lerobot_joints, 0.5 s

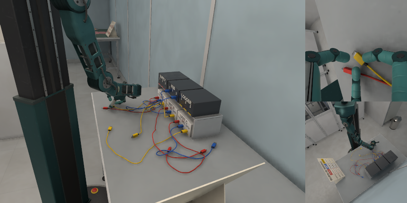R joints -76 11 59 78 -85 72, -25 379 22, -58 16 -80, 77 -22 -60, 28, tips 0 -22 137, 19 11 136, -19 11 137. Torso joints 797. Base. Camera 631 -626 596, -32 85 -42, 93 37 3
{"j1.pos": -75.7, "j2.pos": 11.4, "j3.pos": 59.3, "j4.pos": 78.0, "j5.pos": -84.6, "j6.pos": 71.6, "grip.pos": 19, "thumb_x.pos": 0.0, "thumb_y.pos": -22.3, "thumb_z.pos": 136.6, "index_x.pos": 19.3, "index_y.pos": 11.2, "index_z.pos": 136.5, "middle_x.pos": -19.5, "middle_y.pos": 11.2, "middle_z.pos": 136.8, "t1.pos": 797.0, "forward.pos": 0.0, "left.pos": 0.0, "turn_left.pos": 0.0}

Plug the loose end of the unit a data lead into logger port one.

{"j1.pos": -76.1, "j2.pos": 12.9, "j3.pos": 53.6, "j4.pos": 78.7, "j5.pos": -83.1, "j6.pos": 67.6, "grip.pos": 19, "thumb_x.pos": 0.0, "thumb_y.pos": -22.4, "thumb_z.pos": 136.6, "index_x.pos": 18.8, "index_y.pos": 10.7, "index_z.pos": 136.7, "middle_x.pos": -19.8, "middle_y.pos": 10.9, "middle_z.pos": 136.7, "t1.pos": 796.9, "forward.pos": 0.0, "left.pos": 0.0, "turn_left.pos": 0.0}
